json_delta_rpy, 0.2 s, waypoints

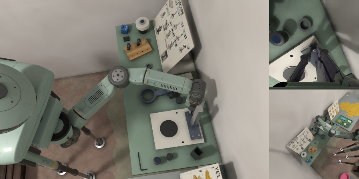R 805 275 51, 5 -8 -100, 97 -23 6, 16. Base. Camera 708 -187 1295, -18 39 -90, 97 21 -10

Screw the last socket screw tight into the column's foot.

{"arm": {"position": {"x": 0.2, "y": -1.2, "z": 0.5}, "rotation": {"roll": -0.7, "pitch": 3.5, "yaw": 39.1}}, "base": {"forward": 0.0, "left": -0.1, "turn_left": 0.0}}
